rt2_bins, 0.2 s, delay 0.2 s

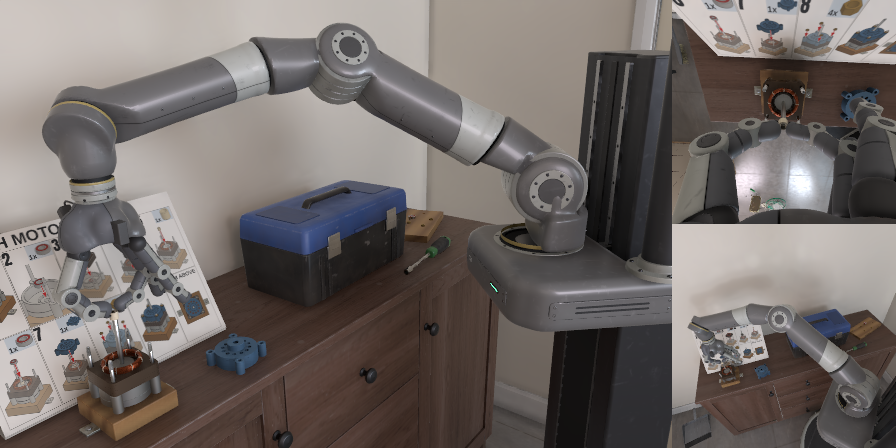R 756 108 173, 0 0 -100, -71 -71 0, 5, tips 0 -16 158, 30 95 177, 0 12 160, -30 102 174. Base. Camera 473 915 555, -7 -95 -31, -100 8 -3

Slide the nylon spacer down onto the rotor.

0 128 128 114 128 128 128 255 128 128 128 128 128 128 128 128 128 128 128 128 128 128 128
